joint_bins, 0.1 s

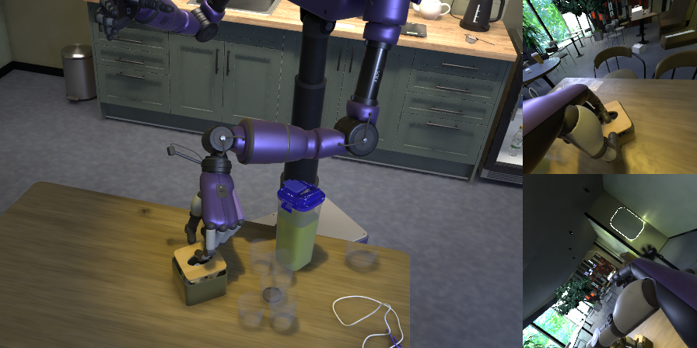R joints 18 25 -15 112 95 -44 39, 683 -70 1409, -20 98 6, 98 19 6, 168, tips 26 -19 216, 37 182 218, 7 183 219, -22 184 213, -49 181 180. L joints 13 14 -16 91 -20 -88 103, 761 466 863, 31 -10 -95, -12 -99 6, 16, tips 30 -52 196, 30 -111 198, 12 -79 110, -18 -75 98, -39 -73 89. Torso joints 739. Camera 1333 1604 1994, -47 -68 -56, -84 53 7

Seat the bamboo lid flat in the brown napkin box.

128 128 128 128 128 128 128 255 128 128 128 128 128 128 128 128 128 128 128 128 128 128 128 128 128 128 127 127 129 129 2 128 128 128 128 128 128 128 128 128 128 128 128 128 128 128 128
